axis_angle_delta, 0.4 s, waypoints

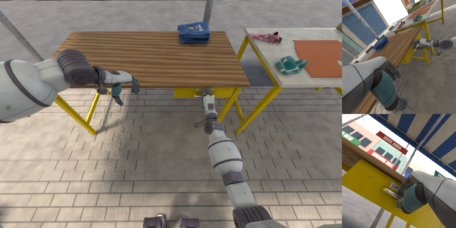R 815 -226 710, 88 1 -48, 48 0 88, 0, tips 22 52 152, 30 70 152, 6 68 152. L 624 206 926, 1 1 -100, -80 60 0, 70, tips 21 -13 153, 30 -103 154, 6 -103 155. Base. Head 0 56. Camera 197 0 1409, 56 0 -83, 0 -100 0

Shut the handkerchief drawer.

right position: -0.2 0.0 0.2; rotation: -0.21 0.98 0.03 0.1; gripper: 0.7; thumb: 0.0 -0.8 0.0; index: -0.1 0.8 0.1; middle: 0.0 0.9 0.1
left position: -0.1 0.0 0.0; gripper: 7.0; thumb: 0.0 0.1 0.0; index: 0.0 0.0 0.0; middle: 0.0 0.0 0.0
base: 0.0 0.0 0.0
head: 0.0 -0.1
